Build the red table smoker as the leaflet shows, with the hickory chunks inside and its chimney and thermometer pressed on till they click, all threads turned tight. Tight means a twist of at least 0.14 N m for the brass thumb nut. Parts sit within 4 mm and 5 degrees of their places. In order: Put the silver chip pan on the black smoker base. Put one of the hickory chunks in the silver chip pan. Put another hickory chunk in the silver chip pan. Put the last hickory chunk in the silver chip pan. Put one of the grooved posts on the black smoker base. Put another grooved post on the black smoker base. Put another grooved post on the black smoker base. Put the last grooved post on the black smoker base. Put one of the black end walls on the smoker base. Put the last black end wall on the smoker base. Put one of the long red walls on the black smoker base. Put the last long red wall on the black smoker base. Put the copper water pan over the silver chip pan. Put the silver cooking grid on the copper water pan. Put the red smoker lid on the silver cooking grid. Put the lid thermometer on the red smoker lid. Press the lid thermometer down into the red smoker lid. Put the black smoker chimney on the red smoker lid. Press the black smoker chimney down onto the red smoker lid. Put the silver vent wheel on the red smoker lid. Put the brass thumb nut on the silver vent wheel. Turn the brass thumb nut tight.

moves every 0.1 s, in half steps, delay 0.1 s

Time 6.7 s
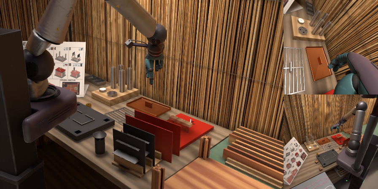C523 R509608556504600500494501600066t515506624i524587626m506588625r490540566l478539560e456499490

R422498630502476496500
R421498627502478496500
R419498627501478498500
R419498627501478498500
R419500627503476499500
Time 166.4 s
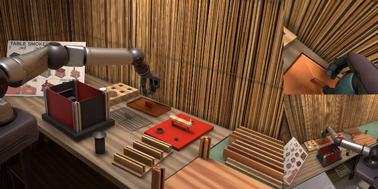C523 R510643594500600500566500575020t515530624i523564625m506565625r490540566l479539559e418579528

R500508500500500500500
hold
hold
hold
R500512500
R502524501
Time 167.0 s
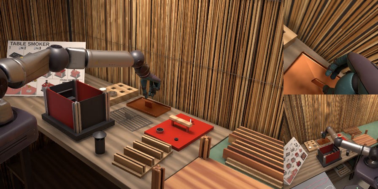C523 R511645595500600500566500575020t515530624i523564625m506565625r490540566l479539559e419581527

R502542501
R502550501
R500548500
R501538498
R499522497
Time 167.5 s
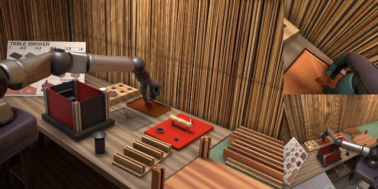C523 R511653595500600500566500575020t515530624i523564625m506565625r490540566l479539559e421585526

R499512497
hold
hold
hold
R499498497
hold
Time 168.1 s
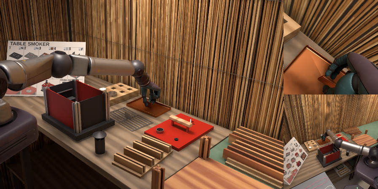C523 R511656595500600500566500575020t515530624i523564625m506565625r490540566l479539559e422586526

Rt500503500i500496500m500496500
hold
Ri500496500m500496500
Rt500503500i500496500m500496500
Ri500496500m500496500
Rt500503500i500496500m500496500
